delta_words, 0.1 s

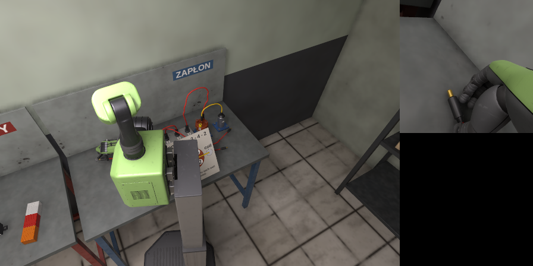R -630 1330 981, 2 100 7, -73 -3 68, 32, tips 15 23 125, 24 70 126, 6 70 126, -10 40 66. Base. Camera 1348, -1 75 67, 100 1 0

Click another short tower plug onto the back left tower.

R left 4 down 1 near 2 tipaway 1 ccw 4 open 2t500499500i500501500m500501500r500500500 B500500500
